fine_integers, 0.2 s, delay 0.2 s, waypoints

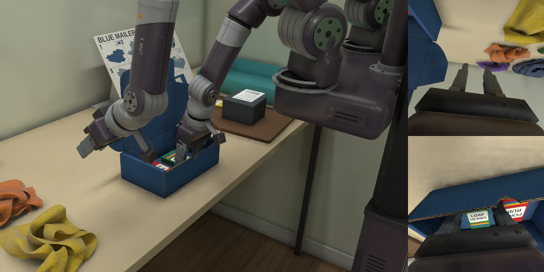R 370 171 21, 21 0 -98, 1 100 0, 66. L 411 459 165, 74 0 -68, 0 100 0, 36. Base. Camera -250 973 586, 52 -74 -43, -80 -59 4
37003,17138,2100,130,29347,13,6614,41133,45882,16461,71,23141,21,3606,0,0,0

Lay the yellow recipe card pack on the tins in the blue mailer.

37003,17138,3600,149,29333,39,6613,41129,45903,16443,129,23226,-17,3606,10,-60,2
